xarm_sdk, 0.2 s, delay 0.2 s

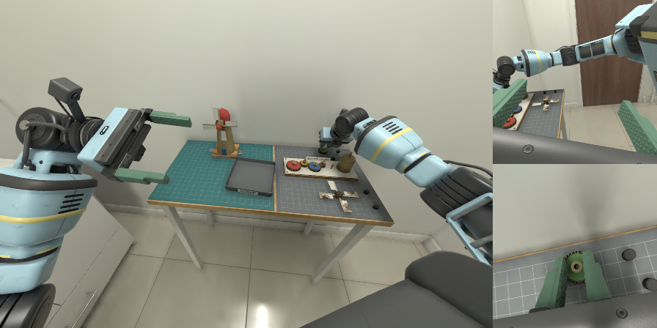R 692 -544 41, 52 -22 -83, -39 -92 0, 20. L 473 27 297, -40 -91 -7, -86 40 -31, 110. Head -17 41. Camera 213 -25 462, 72 -22 -66, -29 -96 0
right.set_servo_cartesian([691.7, -544.0, 40.7, -180.0, -34.1, -23.3])
right.set_gripper_position(155)
left.set_servo_cartesian([472.8, 27.2, 296.6, -102.6, -71.2, 168.3])
left.set_gripper_position(850)
head.move(-17.1, 41.3)

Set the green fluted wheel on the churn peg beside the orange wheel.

right.set_servo_cartesian([691.4, -544.1, 30.3, -180.0, -34.2, -23.3])
right.set_gripper_position(154)
left.set_servo_cartesian([472.7, 27.3, 296.7, -102.5, -71.2, 168.2])
head.move(-17.3, 41.3)
